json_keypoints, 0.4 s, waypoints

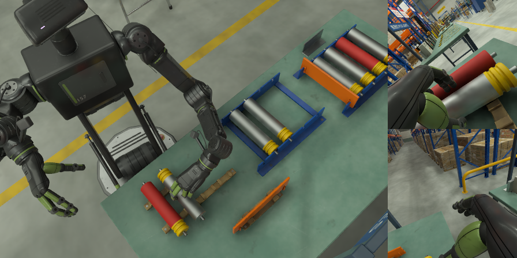R 482 -147 423, 42 61 -67, 86 -50 9, 96, tips 15 -12 123, 21 106 124, 4 106 125, -13 107 122, -28 104 102. L 507 99 58, 7 -37 -93, -16 91 -38, 56, tips 15 -12 124, 24 -83 126, 6 -83 125, -10 -40 66, -21 -39 59. Base. Camera 907 37 1240, -44 16 -88, 50 86 -9
{"right": {"points": [431.2, -220.5, 502.4, 432.1, -117.6, 417.6, 532.0, -175.7, 427.5], "thumb": [14.9, -12.0, 123.1], "index": [21.1, 105.6, 124.2], "middle": [3.9, 106.3, 125.3], "ring": [-12.5, 106.7, 121.6], "little": [-28.2, 104.4, 102.2]}, "left": {"points": [499.6, 143.5, 168.9, 501.3, 133.5, 43.4, 513.4, 63.9, 72.4], "thumb": [15.1, -11.6, 124.2], "index": [23.8, -82.9, 125.6], "middle": [6.3, -82.9, 125.3], "ring": [-9.9, -40.4, 65.7], "little": [-21.4, -38.7, 59.3]}, "base": [0.0, 0.0, 0.000]}

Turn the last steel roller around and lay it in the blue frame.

{"right": {"points": [431.3, -220.5, 502.5, 432.1, -117.7, 417.6, 532.1, -175.8, 427.5]}, "left": {"points": [500.4, 136.0, 153.6, 503.2, 120.0, 30.6, 513.1, 62.6, 54.4], "thumb": [15.1, -17.9, 124.3], "index": [23.8, -75.5, 125.6], "middle": [6.2, -75.0, 125.3], "ring": [-9.9, -40.4, 65.8], "little": [-21.2, -38.8, 59.3]}, "base": [0.1, -0.2, 0.000]}
